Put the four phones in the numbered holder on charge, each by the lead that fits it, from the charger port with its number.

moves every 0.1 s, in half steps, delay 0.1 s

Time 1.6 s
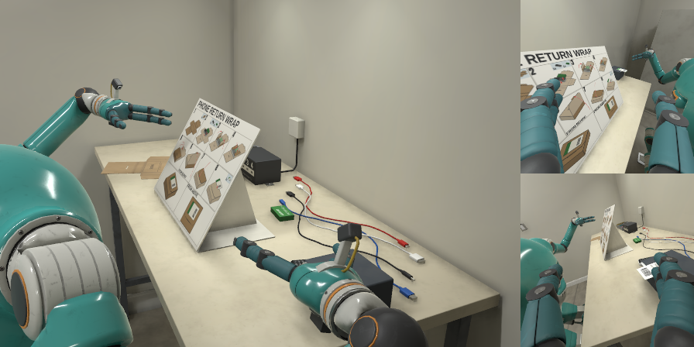C519 R513576394469509595592527528127t500425646i512574647m488574647e484627320 L428563539581511443443496418126t500575645i512426647m488426647e335603534

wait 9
Lt500499500i500501500m500501500
L500498500t500491500i500509500m500509500
L500494500t500488500i500512500m500512500
Lt500489500i500511500m500511500
Lt500492500i500511500m500511500
Lt500494500i500511500m500511500
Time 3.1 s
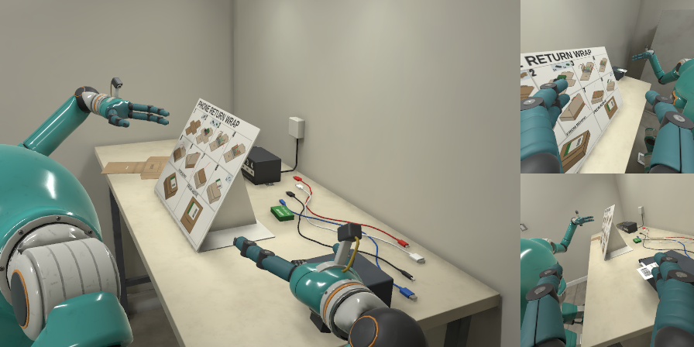C519 R513576394469509595592527528127t500425646i512574647m488574647e484627320 L428562539581511443443496418109t500564646i512438647m488438647e335602534

Lt500494500i500511500m500511500
Lt500494500i500511500m500511500
R500498500 L500498500t500493500i500511496m500511496
R500492500e503496507 L500492500t500492499i500511491m500511491e506500501
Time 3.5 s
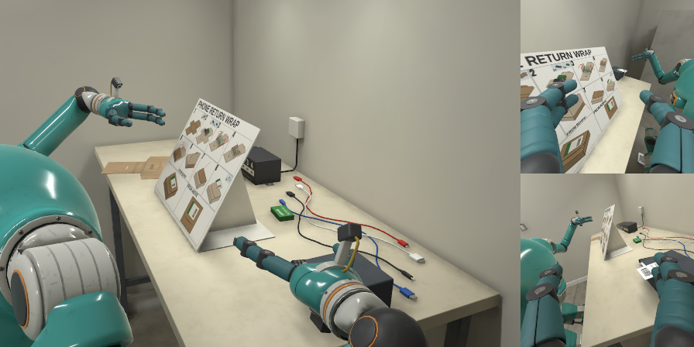C519 R513576394469509595592527528127t500425646i512574647m488574647e484627320 L428562539581511443443496418088t500556646i512451647m488451647e335602534

R500480500e506488511 L498480500t500492500i500513485m500513485e512496503
R500468500e505478513 L500468500t500491496i500511488m500511488e514484503
R498458500500500498500e506468511 L500458500500500498500t500491493i500511493m500511493e514474503
R498448500e510460510 L500448500t500491489i500509497m500509497e513466505
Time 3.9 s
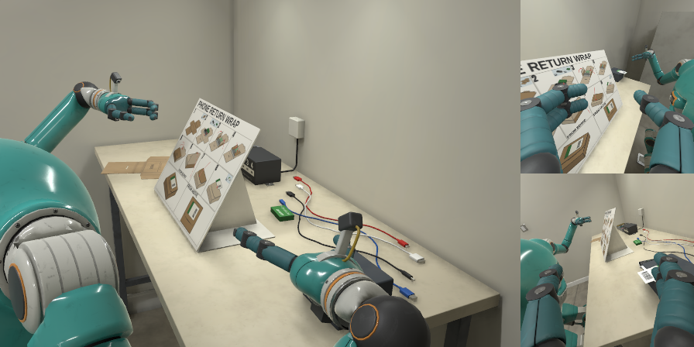C519 R513572394469509595592527528127t500425646i512574647m488574647e486624322 L428557539581511443443496418061t500546645i512468633m488468633e337601535

R500450500e508460510 L498450500t500488487i500504499m500504499e511462504
R500454500e505460507 L498452498t500490491i500504500m500504500e508462502
R500460500e501462506 L500460500t500492495i500502500m500502500e506464499
R500460500e498462508 L500462500t500494499e504464499
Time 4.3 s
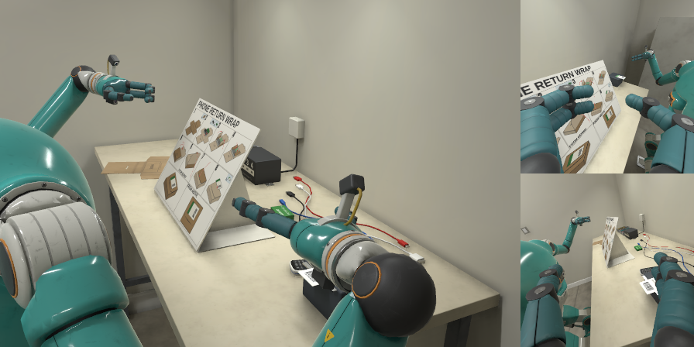C519 R512561394469509595593526528127t500425646i512574647m488574647e487615324 L428546539581510443443496418039t500531631i512475631m488475631e340593535

R498454500500500498500e501458506 L498454500502500498500t500498501e504460499
R498456500e499458506 L498454498t500498499i500503499m500503499e504460499
R500460498e497460505 L500458498t500498500i500501500m500501500e503462497
R500458498e497458505 L500458500e503460497
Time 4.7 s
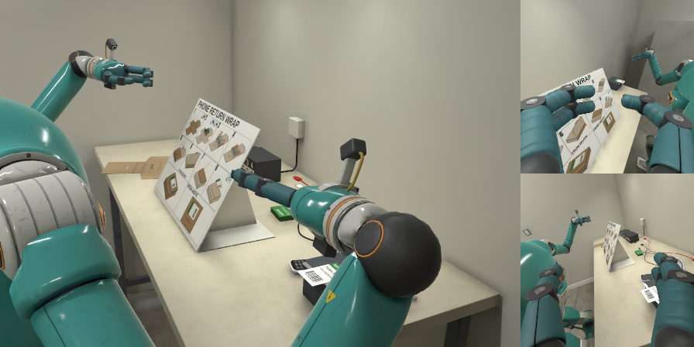C519 R512551394469509595593525528127t500425646i512574647m488574647e487606326 L427536539582510443443498418032t500527630i512477630m488477630e341584535

R498458500e495458505 L498460500500500500500i500499500m500499500e503460497
R498460500e492458507 L498462500t500499500i500499500m500499500e501462494
R498460500e490458506 L498460500e501460494
R500460500e491456504 L500460500e501458494
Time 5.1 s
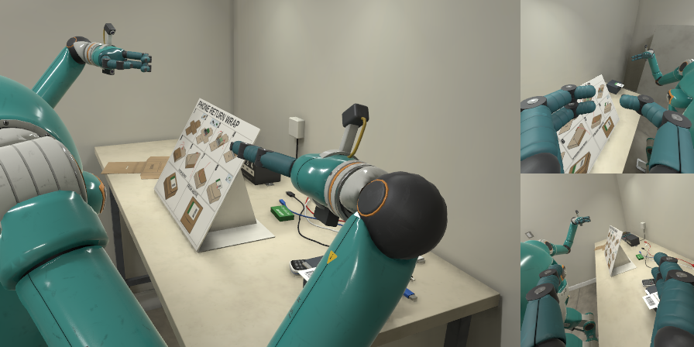C519 R512542394469509595593525528127t500425646i512574647m488574647e486596327 L427527538582510443443498418030t500525630i512477630m488477630e342575534

R502464500500500500500e489456504 L502462500e504458493
R502468502e485456503 L502468500e504462491
R502478502e481460502 L503480503500500502500e503466486
R503492503497500503500e484474501 L505494503497500503500e502478490
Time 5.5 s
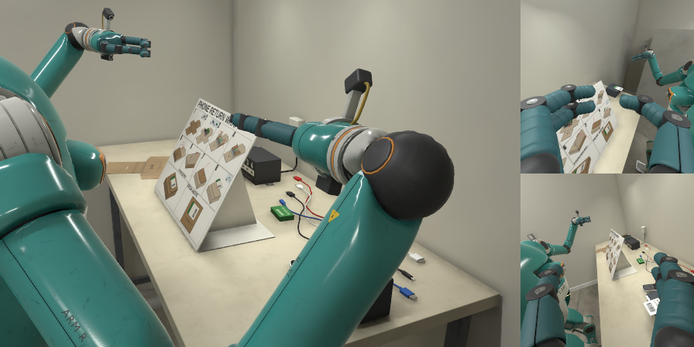C519 R512533394469508595593525528127t500425646i512574647m488574647e484586328 L427518538582510443443498418030t500524630i512477630m488477630e343566533

R505504503e493490496 L505506503e503494495
hold
hold
L498492500
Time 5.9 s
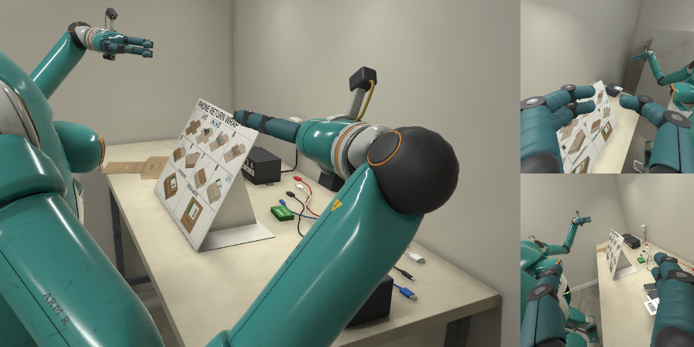C519 R513534394469509595592527528127t500425646i512574647m488574647e482583328 L428519539581511443443495418030t500524630i512477630m488477630e343564531

hold
hold
L502498498502500500500
L507500495503500503500
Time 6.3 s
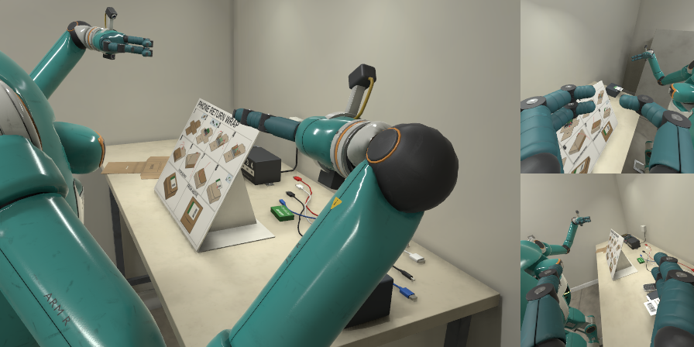C519 R513533394469509595592527528127t500425646i512574647m488574647e482583328 L428519539581511443443496418030t500524630i512477630m488477630e343564531

L511502494505500503500
L518504492509502504500
L525506489513502505500e504478511
L530510486517502508500e501472513
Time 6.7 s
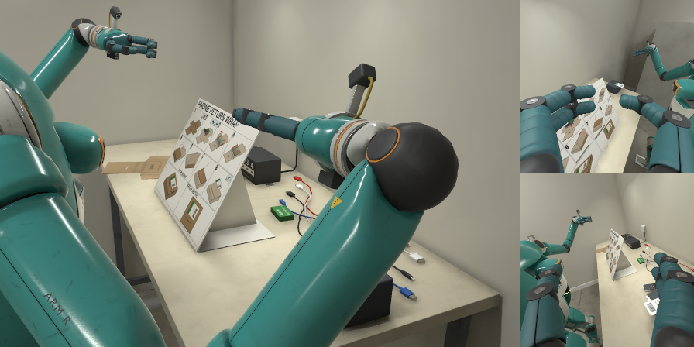C519 R513533394469509595592527528127t500425646i512574647m488574647e482583328 L432520538580517443442498418030t500524630i512477630m488477630e344562532

L534514485521502509500e503470513
L536518485525502509500e505466513
L538524486526502512500e505462515
L538528486530504513500e505458515
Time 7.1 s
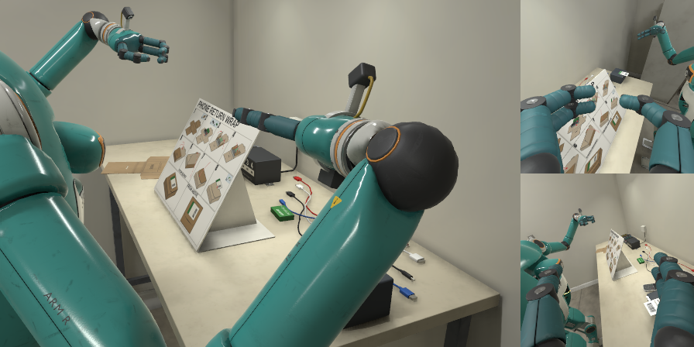C519 R513533394469509595592527528127t500425646i512574647m488574647e482583328 L439524535578532446441508420030t500524630i512477630m488477630e345555535

L535534487534504513500e505456513
R498498500500500500500 L532534493536504514500e501450513
L527544498538504514500e499446512
R500500500 L522548503539504517500e498446510
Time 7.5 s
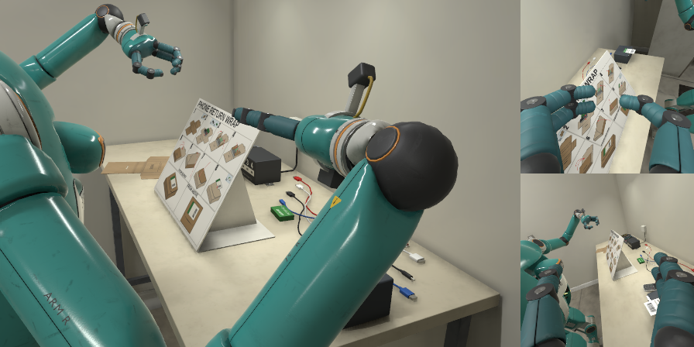C519 R513533394469509595592527528127t500425646i512574647m488574647e482583328 L447533533571553454437521426030t500524630i512477630m488477630e346545538

L514548509542504515500e497440505
L506552518543506518500e491438502
L496554528545506518500e490438500
L486556536545506518500e486438497
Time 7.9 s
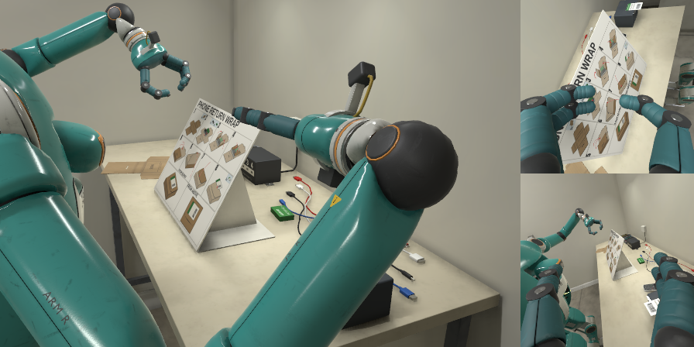C519 R513533394469509595592527528127t500425646i512574647m488574647e482583328 L449545537562574473430535437030t500524630i512477630m488477630e346533540

L474550544545506520500e481436494
L462548553544508522500e480436490
L450544559544508522500e475438484
L437538562542506521500e467444481
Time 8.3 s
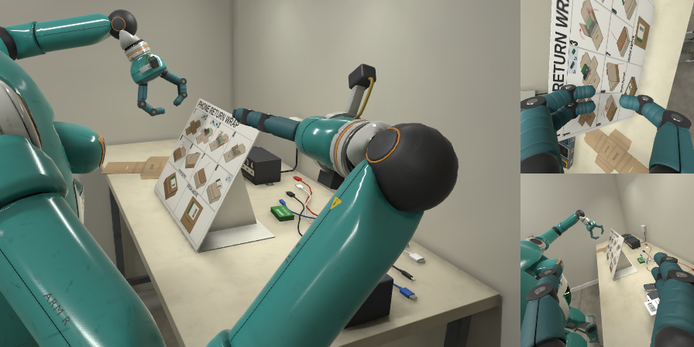C519 R513532394469509595592527528127t500425646i512574647m488574647e482583328 L442556548548588498421542455030t500524630i512477630m488477630e342519539

R500504500 L426542566538506524500e472448480
L418534566536506524500e467450474
L410518567534506522500e460452469
L400530558529506525500
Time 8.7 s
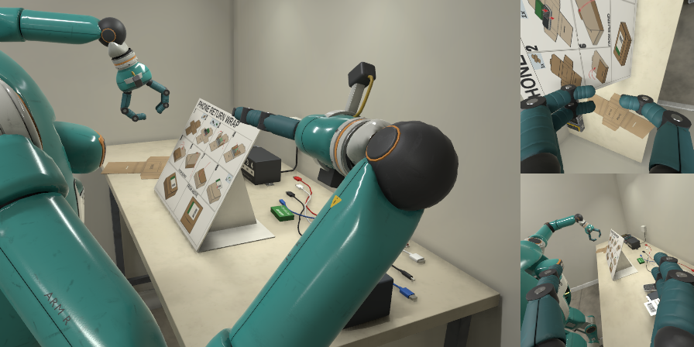C519 R513532394469509595592527528127t500425646i512574647m488574647e482583328 L425564563532592523412538471030t500524630i512477630m488477630e335507533

L394522555527506524500
L389518548524504523500e457468462
L387520539518504522500e455478462
L385520530516504522500e454482459
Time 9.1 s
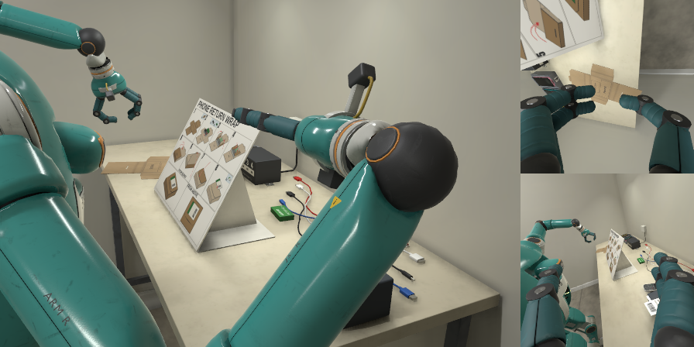C519 R513533394469509595592527528127t500425646i512574647m488574647e482583328 L401569575517590540406527481030t500524630i512477630m488477630e326499526

L385524520512504521500e458486458
L393522512508504518500e458490458
L399524503507502516500e460496459
L405524496505502513500e462498459
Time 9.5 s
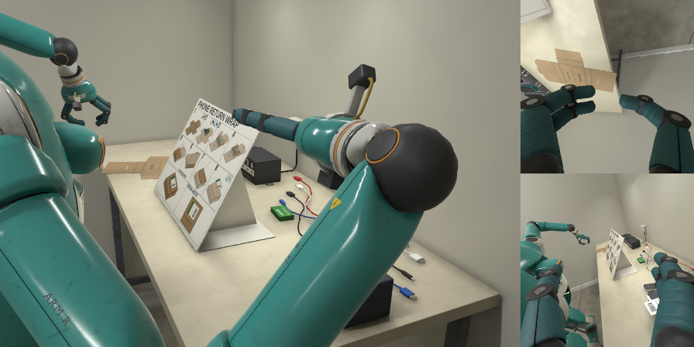C519 R513533394469509595592527528127t500425646i512574647m488574647e482583328 L376575579505588547402514485030t500524630i512477630m488477630e316495516

L412528489501502513500e465502462
L421526485500502510500e467504464
L433528479498502508500e471506465
L440528477498502508500e474508468
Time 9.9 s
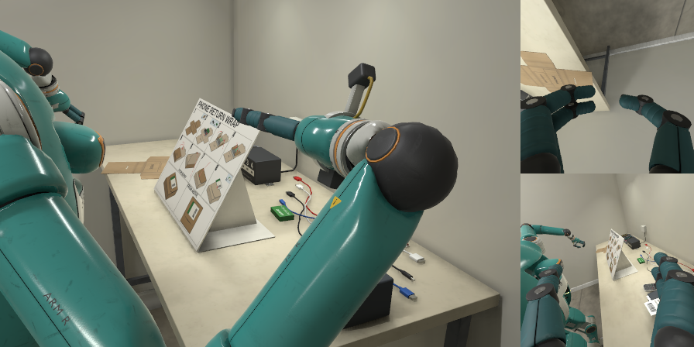C519 R513533394469509595592527528127t500425646i512574647m488574647e482583328 L357581577499588548401506487030t500524630i512477630m488477630e308495507

L448528476499502506500e478510471
L458522479497502503500e479508473
L465522480497502503500e482508478
L473520482497502503500e485508483
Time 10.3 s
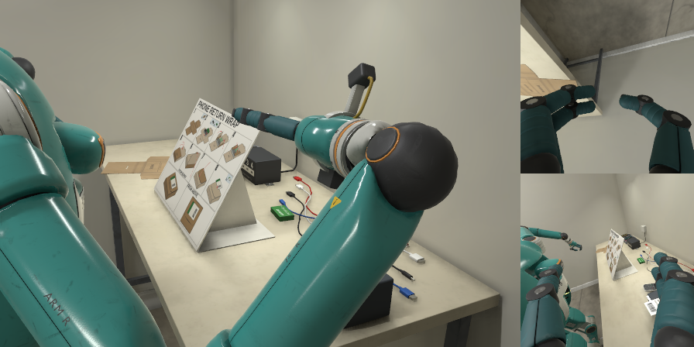C519 R513533394469509595592527528127t500425646i512574647m488574647e482583328 L346587571496589546401501489030t500524630i512477630m488477630e302497501

L479514485498502502500e489506485
L486510489e492504488
L491506492
L497504497
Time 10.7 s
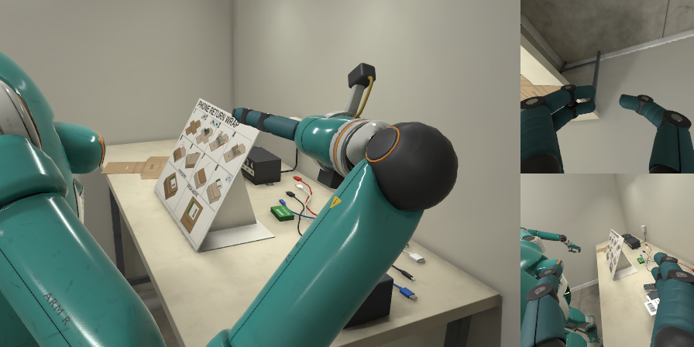C519 R513533394469509595592527528127t500425646i512574647m488574647e482583328 L342590568496589545400500490030t500524630i512477630m488477630e300499497

hold
L500500500
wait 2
B500501499
B500504495
B499507491
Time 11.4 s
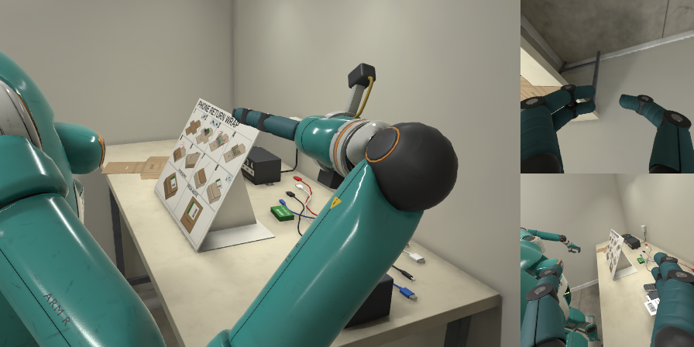C519 R513533394469509595592527528127t500425646i512574647m488574647e482583328 L342590568496589545401500490030t500524630i512477630m488477630e300499497

B499510486
B499514482
B499517478
B499520474
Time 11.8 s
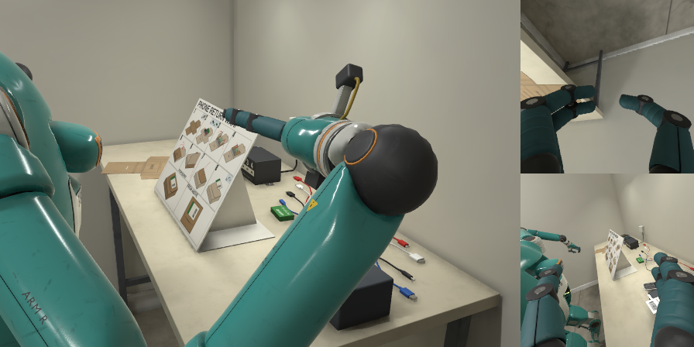C519 R509533393473509596593527524127t500425646i512574647m488574647e476583328 L346590573497589546400500494030t500524630i512477630m488477630e301499504

B499523471
B498525467
B498528464
B498530461
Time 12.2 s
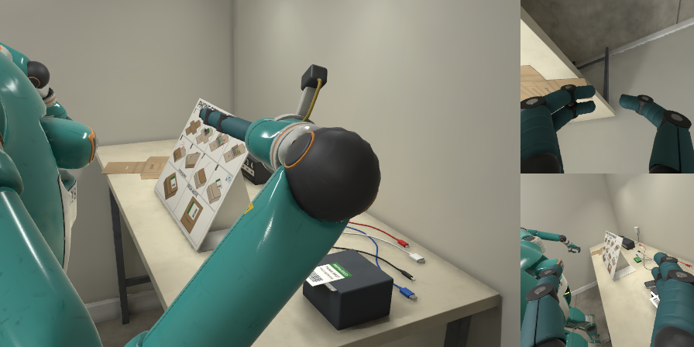C519 R502533391482509598595527515127t500425646i512574647m488574647e463583329 L355590585501589546400500503030t500524630i512477630m488477630e304499520

B499532459
B499533456
B498535454
B498536453
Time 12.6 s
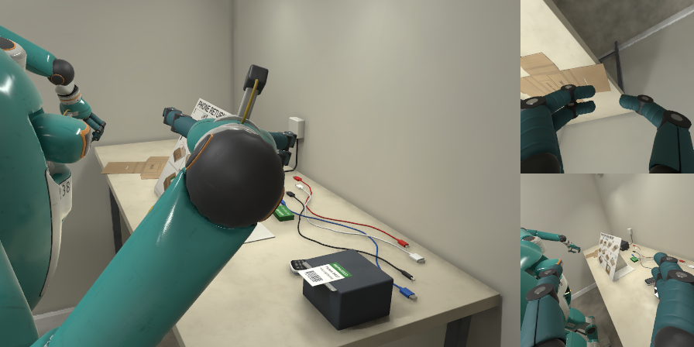C519 R490533388494509599596527503127t500425646i512574647m488574647e444583332 L370590600507589545401500516030t500524630i512477630m488477630e311499542

B498538452
B499538451
B499538450
B498538450
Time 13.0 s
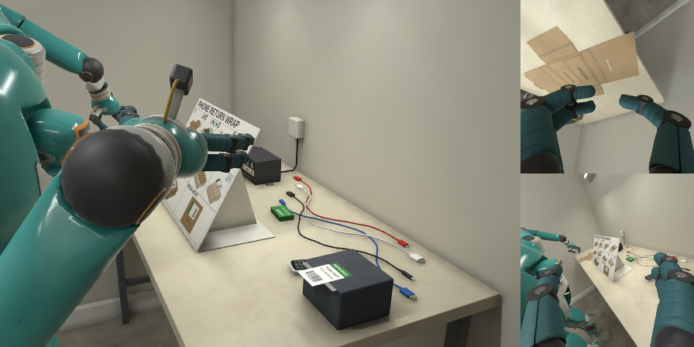C519 R477533388509509599596527489127t500425646i512574647m488574647e422583339 L389590616514589543405500530030t500524630i512477630m488477630e322499567

B498538450
B498538451
B498537452
B499536454
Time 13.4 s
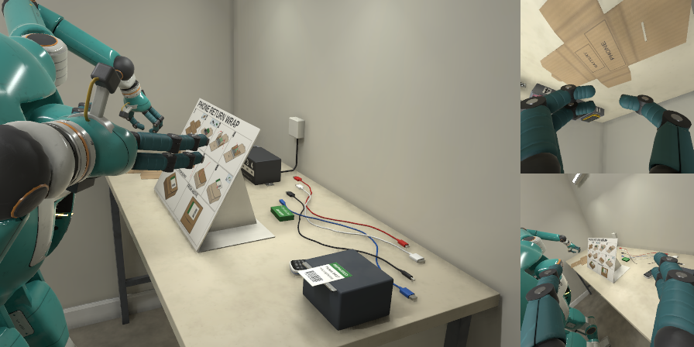C519 R463533389524509597593527474127t500425646i512574647m488574647e402583350 L411590628520589541410500544030t500524630i512477630m488477630e338499590

B499534456
B498532458
B498531460
B499529463
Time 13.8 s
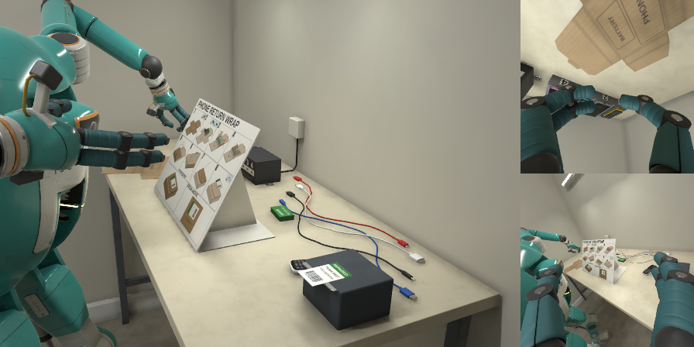C519 R451533393537509592588527462127t500425646i512574647m488574647e385583362 L433590636526589537417500556030t500524630i512477630m488477630e355499609

B499526466
B498523469
B498521473
B499518477
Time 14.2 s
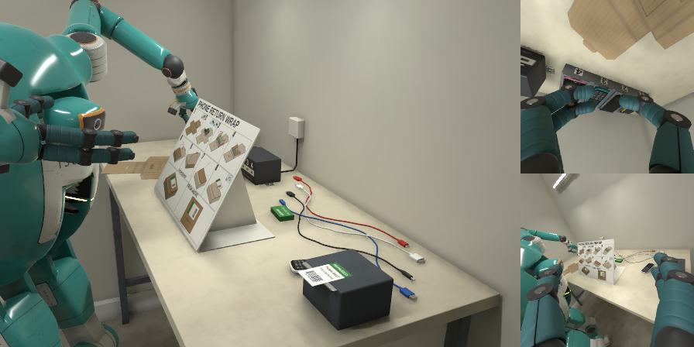C519 R442533397547509588584527452127t500425646i512574647m488574647e373583373 L450590640530589534424500565030t500524630i512477630m488477630e370499621

B499515481
B499511485
B500508489
B500505493
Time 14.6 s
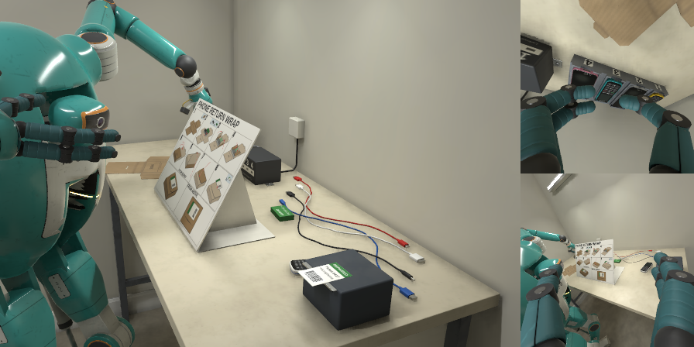C519 R438533399552509585581527447127t500425646i512574647m488574647e367583379 L460590642532589533428500570030t500524630i512477630m488477630e379499628

hold
hold
hold
hold
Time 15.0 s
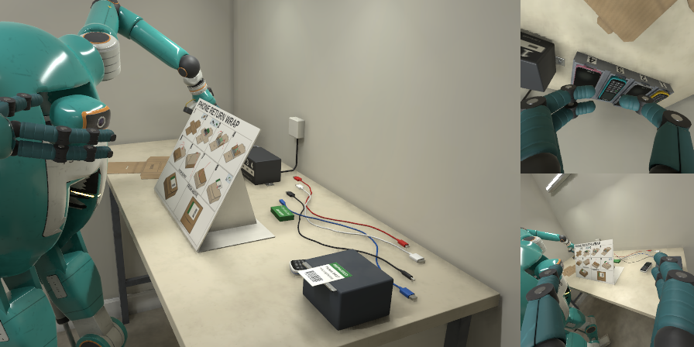C519 R436533399553509584580527446127t500425646i512574647m488574647e366583381 L462590642532589532429500570030t500524630i512477630m488477630e381499629

hold
L502500498t500499500i500501500m500501500
L514500485500492500500t500495500i500505500m500505500
L528500467498484502500
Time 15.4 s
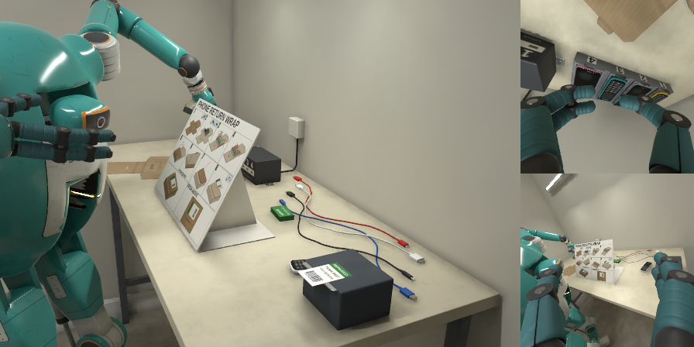C519 R436533399553509584580527446127t500425646i512574647m488574647e366583381 L462590642532589532429500570030t500524630i512477630m488477630e381499629

L543502450497476503500t500501500i500501500m500501500
L556502438495468503500t500498498i500502499m500502499
L570504423495460503500t500499500i500501500m500501500
L579504411495456503500t500498499i500502499m500502499
